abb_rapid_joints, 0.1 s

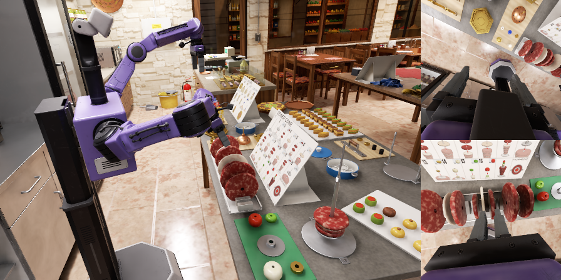R joints 116 41 71 115 50 104 49, 507 -160 216, 36 -22 -91, -19 -97 16, 19. L joints 146 11 7 44 32 -127 43, 577 318 457, 0 0 -100, 0 -100 0, 94. Torso joints 696. Base. Camera 85 -1065 693, 33 85 -42, 92 -39 -6
T_ROB_R: MoveAbsJ [116.3,40.7,71.0,114.6,50.3,104.3,48.6], vmax, fine, tool0;
T_ROB_R: g_MoveTo 18.8;
T_ROB_L: MoveAbsJ [145.6,10.7,7.5,44.3,31.7,-127.0,42.5], vmax, fine, tool0;
T_ROB_L: g_MoveTo 94.0;
Set_torso [696.2];
Set_base [0.0,0.0,0.0];

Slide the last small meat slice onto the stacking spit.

T_ROB_R: MoveAbsJ [109.6,38.8,76.3,113.4,52.7,99.3,58.1], vmax, fine, tool0;
T_ROB_L: MoveAbsJ [145.4,10.7,7.5,44.2,31.8,-127.1,42.6], vmax, fine, tool0;
